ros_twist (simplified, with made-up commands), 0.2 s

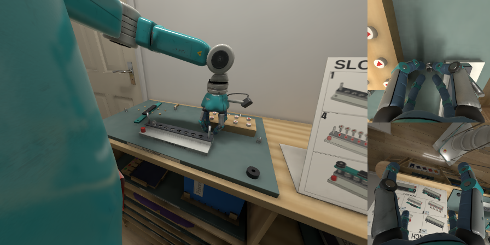R 383 -167 317, 0 0 -100, 0 100 0, 126, tips 0 -73 123, 72 0 123, 0 72 123, -72 0 123. L 421 319 46, 0 0 -100, -26 -96 0, 24, tips 0 19 123, 19 0 123, 0 -19 123, -19 0 123. Base. Head 55 28. Camera 129 75 265, 51 72 -47, 82 -57 0

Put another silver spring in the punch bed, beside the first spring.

right_twist: {linear: {x: 0.000, y: 0.000, z: 0.000}, angular: {x: 0.00, y: 0.00, z: 0.00}}
right_gripper: {position: 0.126}
right_thumb: {thumb_x: 0.000, thumb_y: 0.000, thumb_z: 0.000}
right_index: {index_x: 0.000, index_y: 0.000, index_z: 0.000}
right_middle: {middle_x: 0.000, middle_y: 0.000, middle_z: 0.000}
right_ring: {ring_x: 0.000, ring_y: 0.000, ring_z: 0.000}
left_twist: {linear: {x: -0.003, y: -0.001, z: -0.044}, angular: {x: 0.02, y: -0.01, z: 0.00}}
left_gripper: {position: 0.024}
left_thumb: {thumb_x: 0.000, thumb_y: 0.000, thumb_z: 0.000}
left_index: {index_x: 0.000, index_y: 0.000, index_z: 0.000}
left_middle: {middle_x: 0.000, middle_y: 0.000, middle_z: 0.000}
left_ring: {ring_x: 0.000, ring_y: 0.000, ring_z: 0.000}
cmd_vel: {linear: {x: 0.000, y: 0.000}, angular: {z: 0.00}}
head: {pan: 0.00, tilt: 0.00}
